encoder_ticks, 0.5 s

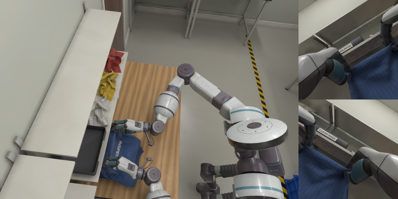R joints 121 49 -99 121 -23 -70 103, 841 -96 993, 88 9 -46, 46 4 89, 1, tips 25 51 151, 30 74 154, 6 71 153. L joints 107 50 -82 122 -23 -66 94, 841 110 991, 88 -7 -47, -47 3 -88, 1, tips 21 -51 151, 30 -72 154, 5 -72 154. Torso joints 291. Base. Camera 650 518 2194, 1 -59 -81, -99 -11 7
3426,2605,924,3430,1789,1251,3223,1,25,51,151,30,74,154,6,71,153,3270,2619,1109,3434,1788,1292,3112,1,21,-51,151,30,-72,154,5,-72,154,291,0,0,2048

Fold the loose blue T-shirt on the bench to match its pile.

3401,2576,920,3347,1772,1297,3252,0,24,68,144,29,59,149,6,66,151,3254,2590,1101,3350,1761,1338,3146,0,24,-68,144,29,-57,148,6,-65,150,291,0,0,2048
